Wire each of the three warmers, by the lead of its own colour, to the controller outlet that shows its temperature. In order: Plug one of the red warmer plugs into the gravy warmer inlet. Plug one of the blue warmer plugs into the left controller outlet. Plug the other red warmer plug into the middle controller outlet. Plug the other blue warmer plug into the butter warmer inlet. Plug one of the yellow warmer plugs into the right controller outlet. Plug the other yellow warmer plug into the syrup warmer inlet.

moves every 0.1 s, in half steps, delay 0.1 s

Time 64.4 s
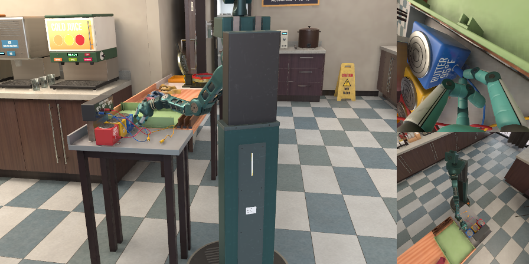C518 R405659768440579513577561482017t500529603i508505648m489506651e497620710

R479498503t500500501
R488500501
R496500500
R501500498
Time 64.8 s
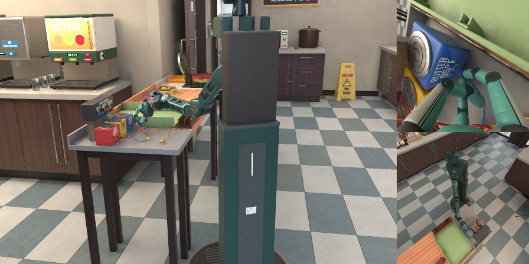C518 R405659767440579514577562483017t500529604i508505649m489506651e499622709

R504500500
R504500500t500501501
R504500500t500500499
R504500500
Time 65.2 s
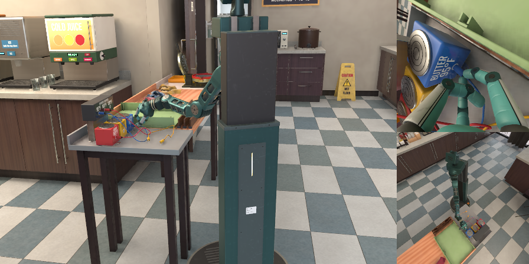C518 R405659767439578514576562483016t500529604i508505649m490506651e500623708

hold
hold
Ri507504499m493504499
Rt500500501
Rt500501502i507504499m493504499
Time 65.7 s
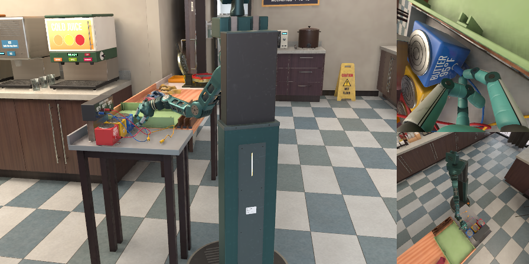C518 R406659767439578514576562483019t500528603i510506648m488507650e500623708

Ri509505502m493504501
Rt500501502i505503503m497502501
R498500499t500500501i501501503m500500502
Rt500499499i499499503
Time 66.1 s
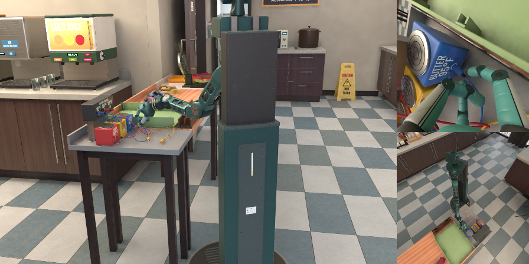C518 R406659767439578514576562483032t500529606i519511650m481511651e500623708

Rt500499498
hold
hold
R497480501
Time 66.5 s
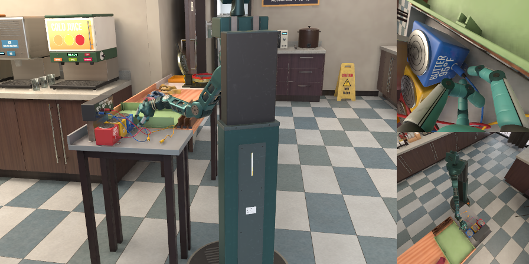C518 R406659767439578514576562483029t500529604i517510652m483510652e500623708

R498456499
R508428493499498497500t500501501
R525418481495494496500t500501502
R555424460495484496500t500501502
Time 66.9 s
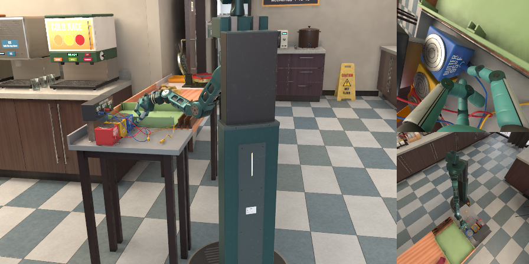C518 R408646766440579512577561483029t500529605i517510652m483510652e500623708

R579446438495472496500
R592472424497462496500t500500501
R593488421496454498500
R592504420496448500500
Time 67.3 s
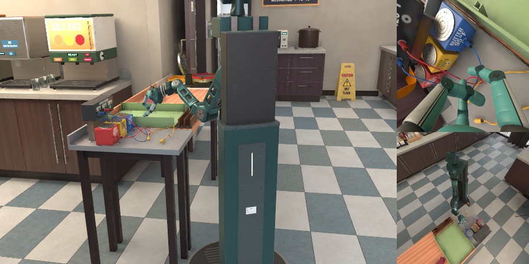C518 R425638751441581497581559501030t500530606i517510652m483510652e510629705

R589512421496444505500
R584522423496442509500
R580528425495438511500
R572536428494438513500
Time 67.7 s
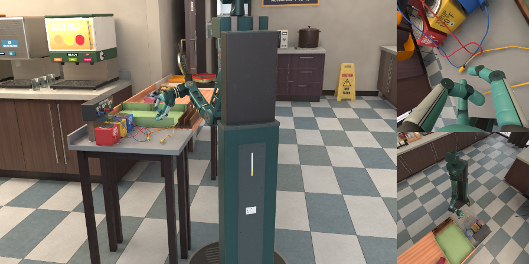C518 R442642735443578472572563530030t500530607i517510652m483510652e518633703

R565544434493438514500
R548550446493448514500
R531550457494460513500
R516542472496474509500
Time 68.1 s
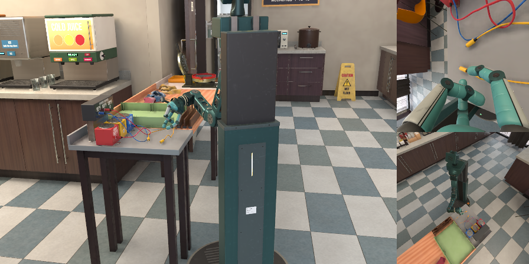C518 R453651723450571451551570550030t500530607i517510652m483510652e520634702

R506532483497484505500
R501520494499492502500
R499512497
hold
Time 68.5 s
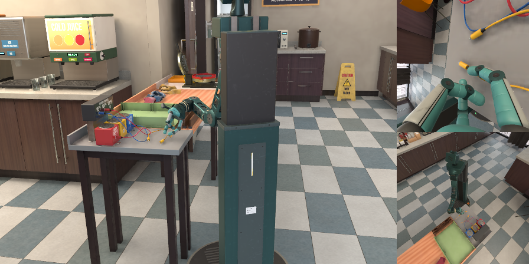C518 R453656720452569446546572553030t500530607i517510652m483510652e520633702

hold
hold
hold
R495508497500498500500
R488516492
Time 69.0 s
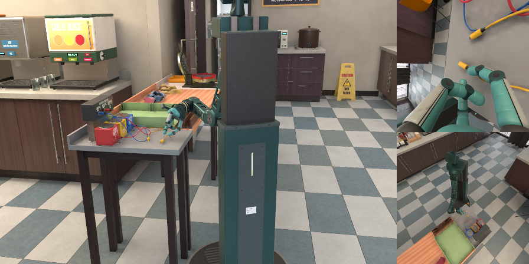C518 R453657720453570446545572553029t500530607i517510652m483510652e519633702

R485524486498496499500
R484528483498496499500
R486526487500496500500
R491524491
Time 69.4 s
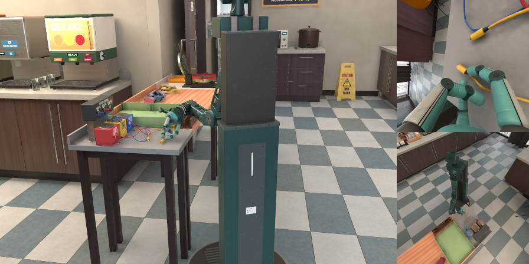C518 R450662717454569444544572554030t500530607i517510652m483510652e518633702

R495518493500498500500
R498514495
R498510499
Ri501501502m499501502
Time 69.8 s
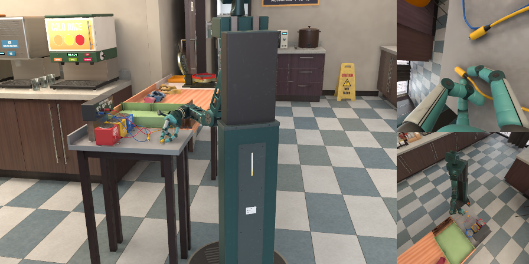C518 R449664716455569444543572554028t500530607i516509651m484509651e517633702

Ri502501503
Ri504502503m496502503
Ri506503503m494503503
R499510497i508505503m492504503
Ri494497501m507496501
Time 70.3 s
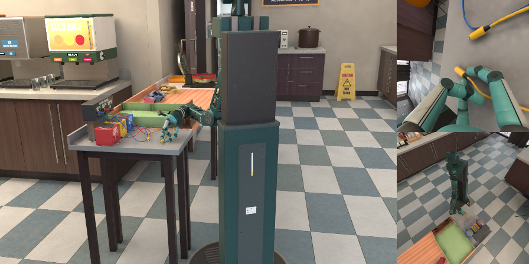C518 R449664716454569444543572554026t500530607i515509652m485509652e517633702

Ri485492492m514492493
hold
R498504499500500500500i493497495m506497496
R500502500i493498496m506498497
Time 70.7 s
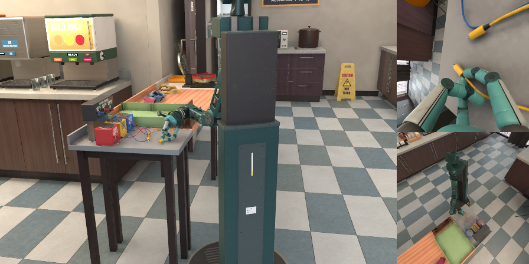C518 R449665716455569444543572554017t500530607i509505650m491505650e517633702

Ri493498496m506498497
Rt500499498i493498497m505498498
hold
hold
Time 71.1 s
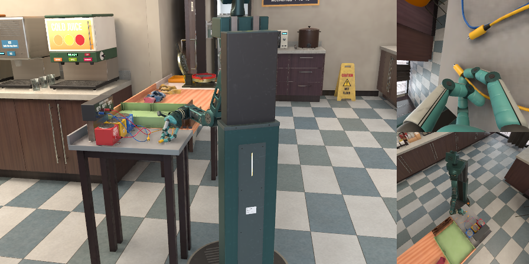C518 R449665716455569444543572554017t500529605i509505650m491505650e517633702

hold
hold
R500484500499510502500
R499464502497522501500
R491442509496536503500t500501501m506496497
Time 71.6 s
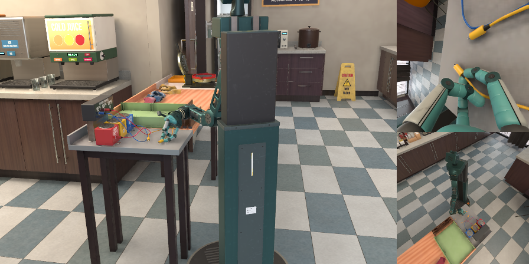C518 R449663716452569446545573552017t500529605i510505650m490506651e519634699

R478430518496546503500t500501502i492495495m508495496
R456424532496554503500i490494495m509495495
R434426546496558503500t500499498m510494495
R417436558496556503500m510494494
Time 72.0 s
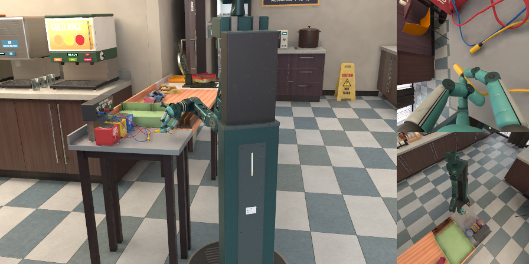C518 R442649722436567463559574532017t500530606i509505651m491505651e522637693

R407444564497554501500
R401450568499552502500
R400456570501552503500
R397464572502550501500
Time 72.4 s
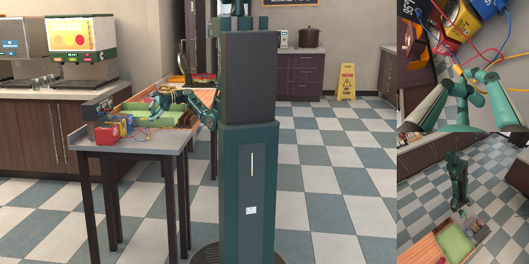C518 R423638736426566488566575508016t500528604i509505651m491505651e515635696

R391470574502546501500
R389476575504540500500
R391480574504532500500
R405482563503520499500
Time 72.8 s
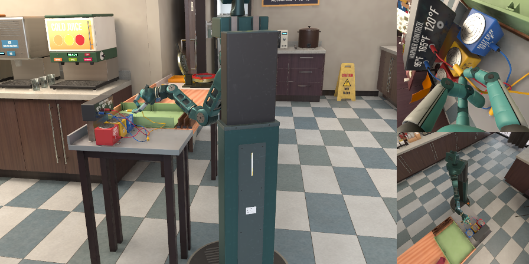C518 R402632751426566511565575489016t500528604i509505651m491505651e500626702

R422486551
R446494534501504498500
R464498520
R480502510
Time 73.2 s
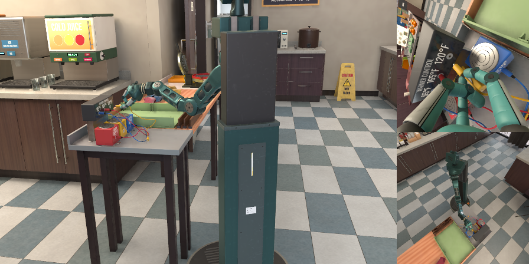C518 R387629761427566516564575484016t500528604i509505651m491505651e490617708

R489502504
hold
hold
hold
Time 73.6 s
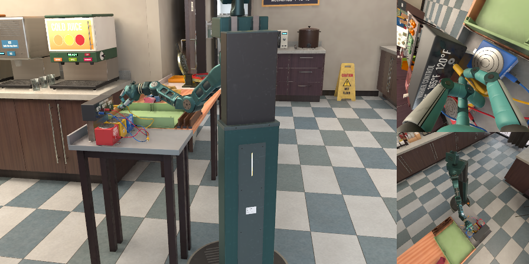C518 R385629762427566516564575485016t500528604i509505651m491505651e489615709

R497500501502500496500
R495500502502500492500
R495500502501498489500
R495502502498498490500
R492502503
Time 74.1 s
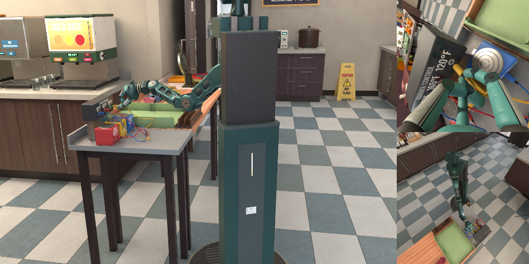C518 R384630762430570516569571486016t500528604i509505651m491505651e487613710

R488498503
R488500503
R488498501
R488500501
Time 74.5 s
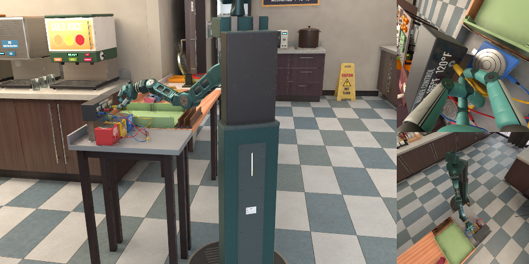C518 R382630763431571515570570485016t500528604i509505651m491505651e485610711

R490500502
R490500502
hold
R494500499
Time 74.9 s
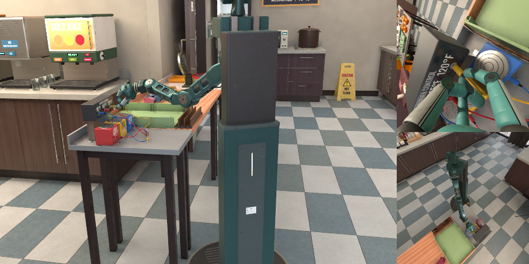C518 R381630763431571515570570485016t500528604i509505651m491505651e484609711

hold
hold
R488500503
R480500504
R476500504
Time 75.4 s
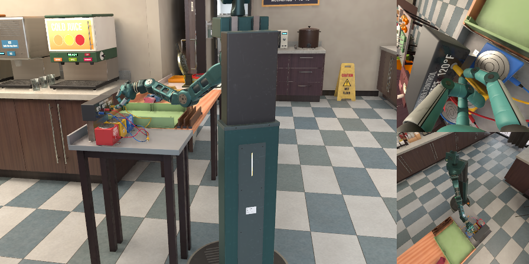C518 R380630763431571515570570485016t500528604i509505651m491505651e483607712

R474500503t500501501
R473498505502500501500t500501502
R472498507t500501502
hold
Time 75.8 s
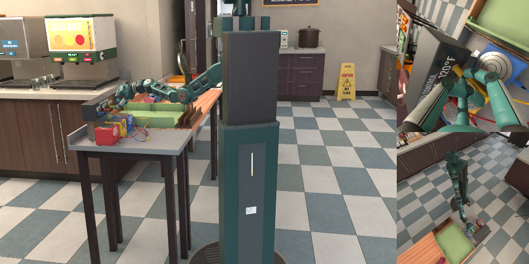C518 R379630763432572515570570485017t500529605i509505650m490506650e481605712

R476496504t500499498
R481496502
R491496500
R498498499
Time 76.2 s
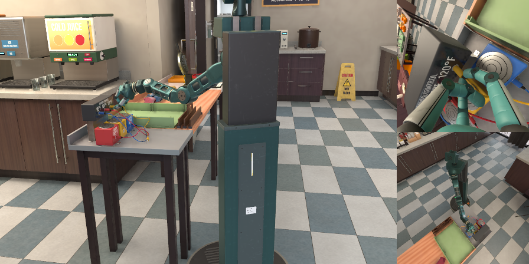C518 R379630763432572515570570485017t500529604i508505650m490506650e482606712

R504498500
R507498499
R507498499500500500500t500501501
Rt500501502
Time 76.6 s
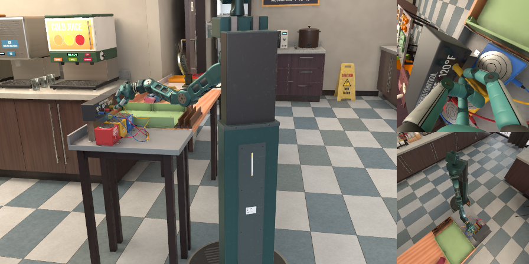C518 R380630763432571515570570486016t500528604i509505651m491505651e483609711

Rt500501502i490494494
R506500501
Rt500499498
Ri506504499m494503499
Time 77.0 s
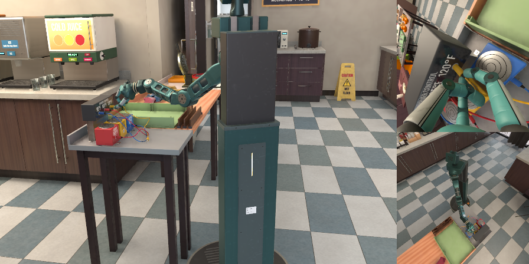C518 R380630763432571515570570486017t500530606i509505651m491505651e483609711

Ri507504499m493504499
Ri507504499m493504499
Ri508505501m492505501
R498500499t500501501i504502502m496502502
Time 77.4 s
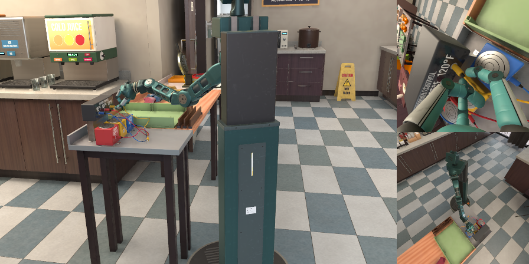C518 R381630763432571515570570486026t500528604i515509650m484509650e484609711

Ri501501502m499500502
Rt500501502
Rt500500502m502499501
hold
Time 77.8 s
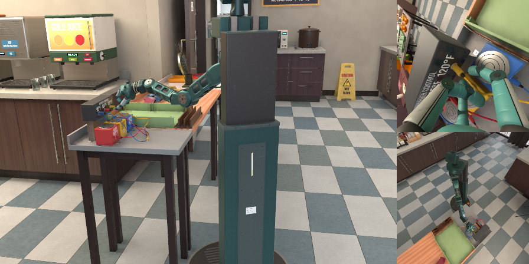C518 R380630763432571515570570486031t500530605i518510652m482510652e484609711

hold
hold
R508482497499496497500
R517462488500492491500
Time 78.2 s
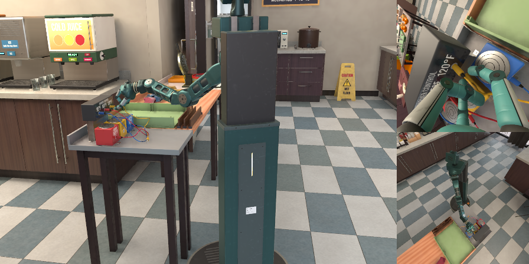C518 R381629763432572514571570486030t500529607i518510652m483510652e484609711

R523448467499484484500
R524448441497476479500
R523456416496464476500
R518470398494454475500
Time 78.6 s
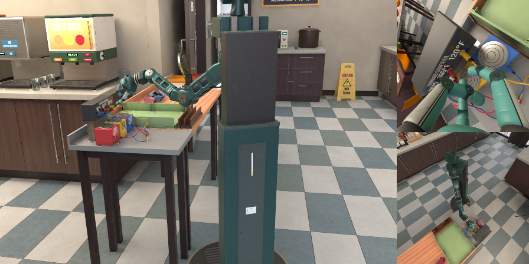C518 R386619752441580503580560497030t500529606i518510652m483510652e483607712

R515484390492448479500
R514492387490446484500
R515500385490444489500
R513502384490442493500
